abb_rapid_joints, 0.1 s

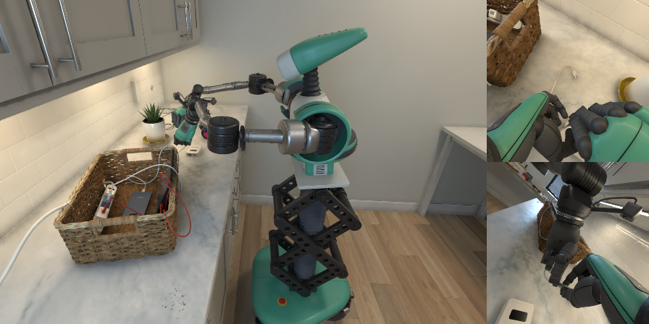R joints 102 55 -97 89 136 -45 -62, 571 -125 1033, 19 30 -94, 24 91 34, 0, tips 15 40 124, 16 55 126, 6 45 63, -10 42 56, -22 42 51. L joints 99 14 -90 85 73 -71 140, 556 -117 1010, 8 -72 -69, -57 -60 56, 10, tips 17 -29 107, 18 -64 108, 6 -43 74, -10 -40 66, -22 -39 59. Torso joints 258. Base. Camera 236 1007 1494, 4 -88 -47, -100 -5 1
T_ROB_R: MoveAbsJ [102.0,54.6,-96.9,88.9,136.5,-45.0,-61.6], vmax, fine, tool0;
T_ROB_R: g_MoveTo 0.0;
T_ROB_R: Set_thumb [15.2,40.2,124.2];
T_ROB_R: Set_index [16.1,55.4,125.6];
T_ROB_R: Set_middle [6.5,45.0,63.2];
T_ROB_R: Set_ring [-10.1,42.4,55.9];
T_ROB_R: Set_little [-22.0,42.3,50.9];
T_ROB_L: MoveAbsJ [98.9,14.3,-90.0,85.0,72.8,-71.3,140.2], vmax, fine, tool0;
T_ROB_L: g_MoveTo 9.7;
T_ROB_L: Set_thumb [17.0,-29.1,106.9];
T_ROB_L: Set_index [17.7,-64.5,107.8];
T_ROB_L: Set_middle [6.0,-43.1,73.7];
T_ROB_L: Set_ring [-9.8,-40.2,66.1];
T_ROB_L: Set_little [-21.7,-39.4,59.3];
Set_torso [258.0];
Set_base [0.0,0.0,0.0];

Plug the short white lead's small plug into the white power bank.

T_ROB_R: MoveAbsJ [101.8,54.5,-96.9,88.8,136.5,-44.9,-61.7], vmax, fine, tool0;
T_ROB_R: Set_thumb [17.4,60.0,116.4];
T_ROB_R: Set_index [20.0,35.1,116.8];
T_ROB_R: Set_middle [6.5,44.9,63.0];
T_ROB_R: Set_ring [-10.6,42.0,56.6];
T_ROB_R: Set_little [-21.3,41.5,51.6];
T_ROB_L: MoveAbsJ [95.2,17.7,-87.1,84.5,77.6,-65.3,132.1], vmax, fine, tool0;
T_ROB_L: Set_thumb [17.6,-28.8,106.8];
T_ROB_L: Set_index [17.2,-64.6,107.8];
T_ROB_L: Set_middle [5.9,-43.1,73.9];
T_ROB_L: Set_ring [-9.8,-40.1,66.1];
T_ROB_L: Set_little [-21.6,-39.4,59.3];
Set_torso [258.8];
